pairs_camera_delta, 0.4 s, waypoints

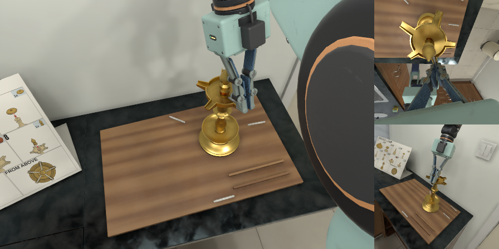R 117 -47 503, 23 75 61, 85 -47 26, 4. Base. Camera 657, -5 -55 -83

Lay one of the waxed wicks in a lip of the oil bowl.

position x=+0 y=+0 z=+1 rotation rx=+0.0 ry=-0.2 rz=-0.5 grip=+15 | base forward=+0 left=+0 turn_left=+0.0
